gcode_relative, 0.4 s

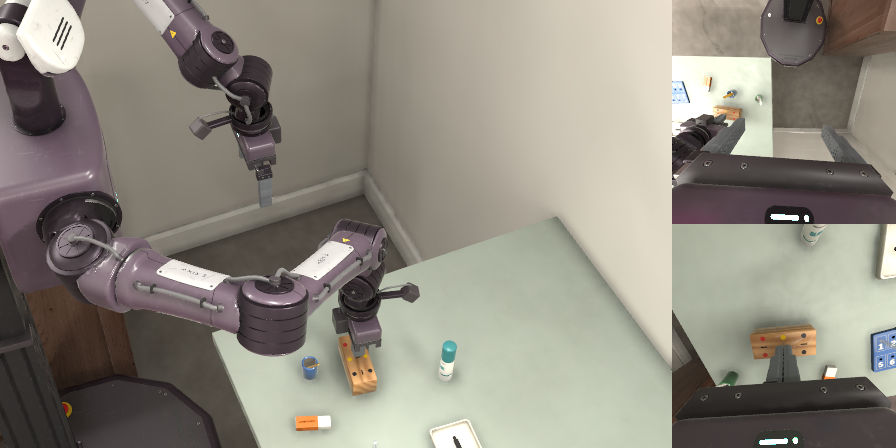R 485 -267 72, 0 -1 -100, -8 -100 1, 0. L 374 -42 332, 0 0 -100, 0 100 0, 110. Camera 78 -1252 1652, 22 61 -76, 94 -33 1

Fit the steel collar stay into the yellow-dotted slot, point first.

T1 G91 G1 X-0.8 Y-0.3 Z-9.9 A0.0 B0.0 C0.0 S0.5
